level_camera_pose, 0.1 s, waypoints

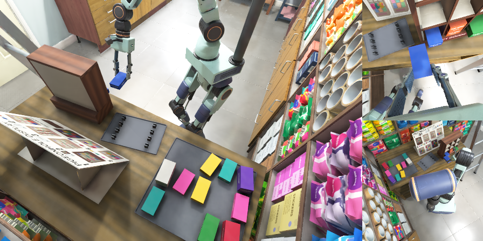R -257 664 749, -12 93 -35, -94 1 34, 52. Base. Camera 1656, 6 82 57, 100 -7 0
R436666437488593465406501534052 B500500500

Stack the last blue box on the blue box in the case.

R429666441488593464405501533050
